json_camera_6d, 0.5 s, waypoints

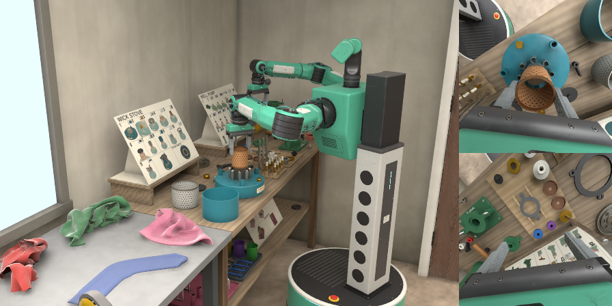R 148 -244 2541, 0 95 30, -76 20 -62, 110. L 44 -8 2060, 1 96 29, -90 13 -41, 68. Base. Camera 1570, 0 -95 -30
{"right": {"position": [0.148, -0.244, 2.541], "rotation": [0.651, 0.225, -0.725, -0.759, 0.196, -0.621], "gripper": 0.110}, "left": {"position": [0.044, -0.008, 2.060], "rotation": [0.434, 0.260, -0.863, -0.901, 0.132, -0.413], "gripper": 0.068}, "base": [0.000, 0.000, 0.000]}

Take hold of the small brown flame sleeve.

{"right": {"position": [0.148, -0.244, 2.541], "rotation": [0.651, 0.226, -0.724, -0.759, 0.195, -0.621], "gripper": 0.110}, "left": {"position": [0.044, -0.039, 2.050], "rotation": [0.433, 0.258, -0.863, -0.901, 0.133, -0.413], "gripper": 0.058}, "base": [0.000, 0.000, 0.000]}
